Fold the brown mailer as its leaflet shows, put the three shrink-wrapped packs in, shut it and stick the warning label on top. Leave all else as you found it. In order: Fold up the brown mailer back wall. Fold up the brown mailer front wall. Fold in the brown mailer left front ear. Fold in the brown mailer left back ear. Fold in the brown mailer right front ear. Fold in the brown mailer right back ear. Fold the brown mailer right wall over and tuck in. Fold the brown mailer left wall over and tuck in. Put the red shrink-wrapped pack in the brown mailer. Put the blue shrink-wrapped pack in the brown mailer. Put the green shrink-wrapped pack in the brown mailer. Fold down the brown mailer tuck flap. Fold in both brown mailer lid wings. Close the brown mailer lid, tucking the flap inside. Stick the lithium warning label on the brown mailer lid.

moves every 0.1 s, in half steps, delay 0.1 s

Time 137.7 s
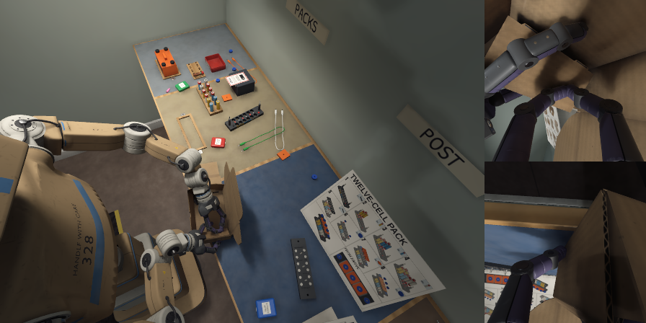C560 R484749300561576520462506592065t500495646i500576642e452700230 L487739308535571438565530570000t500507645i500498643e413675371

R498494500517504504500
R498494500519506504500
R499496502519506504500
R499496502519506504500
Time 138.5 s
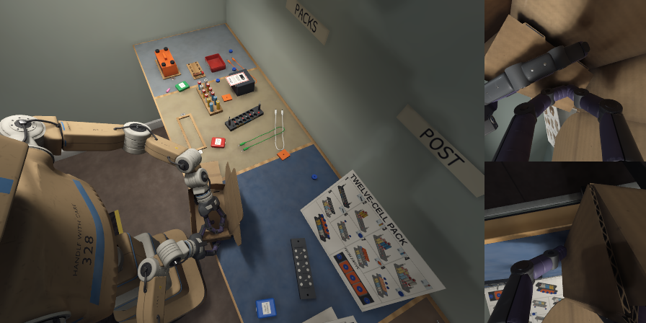C560 R484749300558574533470482594065t500495646i500576642e441706219 L487739308535570438565530570000t500507645i500498643e413675371

hold
hold
Ri500503500
Ri500476504
Ri500454506
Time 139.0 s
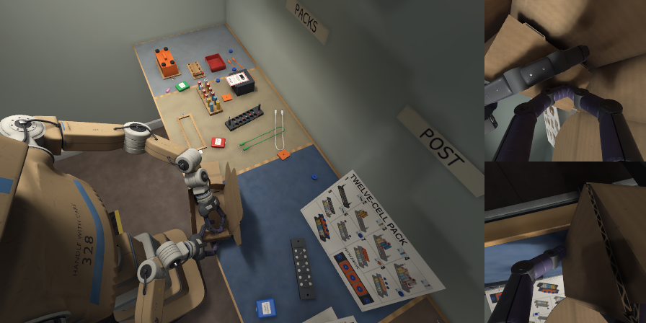C560 R484749300558574534471479593066t500494646i500576642e440707218 L487739308535570438565530570000t500507645i500498643e413675371

Ri500455505
Ri500463501
Ri500464498
Ri500461494
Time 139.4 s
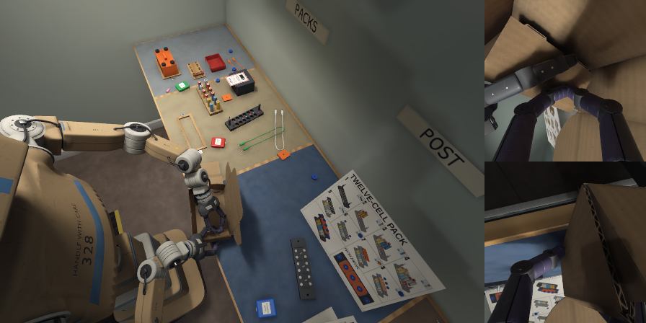C560 R484748300558573535471479593033t500492647i500542649e440707218 L486739308535571438565530570000t500507645i500498643e413675371

Rt500509496i500465494
Rt500512495i500469493
Ri500471494
hold
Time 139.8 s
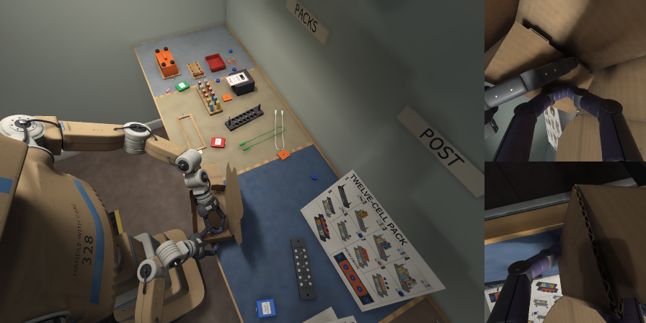C560 R484748300559573535471479593031t500488648i500536651e441707218 L486739307534571438565530570000t500507645i500498643e413675371

hold
Rt500517492i500465488 Lt500472481i500535473
Rt500529483i500447475 Lt500477486i500528481
Rt500538474i500435460 Lt500484490i500520487
